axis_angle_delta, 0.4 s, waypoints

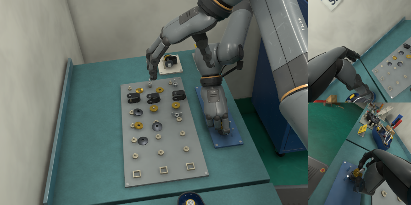R 376 -35 37, -13 -2 -99, 7 100 -3, 12, tips 18 26 107, 26 65 109, 6 44 65, -13 41 58. L 497 92 368, 0 0 -100, -100 0 0, 96, tips 17 13 122, 29 -106 123, 6 -107 125, -18 -107 121. Camera 516 642 753, 7 -75 -66, -100 -1 -8

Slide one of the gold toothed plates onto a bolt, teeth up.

right position: -0.1 0.0 -1.8; rotation: 0.06 -1.00 0.00 2.0; gripper: 0.9; thumb: 0.0 0.1 -0.1; index: 0.0 -0.3 -0.2; middle: 0.0 0.0 0.0; ring: 0.0 -0.1 0.1
left position: 0.0 0.0 0.0
